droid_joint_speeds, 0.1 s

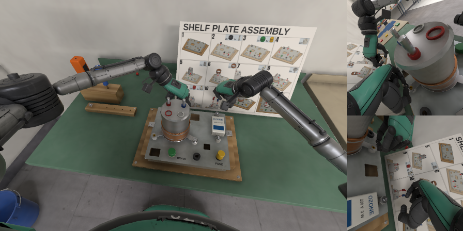R joints 42 35 -46 96 35 -63 -5, 569 -137 96, 20 -23 -95, 74 67 -1, 10, tips 18 29 107, 17 65 108, 6 44 74, -10 40 66, -22 39 59. L joints 73 31 -82 72 107 -62 -65, 518 52 85, 0 0 -100, 8 100 0, 3, tips 18 -33 106, 19 -59 108, 6 -44 68, -10 -41 61, -21 -40 55. Torso joints 309. Base. Head 8 48. Camera 105 11 558, 61 9 -78, 14 -99 -1

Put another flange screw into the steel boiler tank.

[0.00, 0.00, 0.00, 0.00, 0.01, 0.01, -0.01, 0.89, 0.000, 0.000, 0.000, 0.000, 0.000, 0.000, 0.000, 0.000, 0.000, 0.000, 0.000, 0.000, 0.000, 0.000, 0.000, 0.00, -0.03, 0.00, -0.03, -0.01, 0.00, 0.00, 1.00, 0.000, 0.000, 0.000, 0.000, 0.000, 0.000, 0.000, 0.000, 0.000, 0.000, 0.000, 0.000, 0.000, 0.000, 0.000, 0.000, 0.000, 0.000, 0.00, 0.00, 0.00]
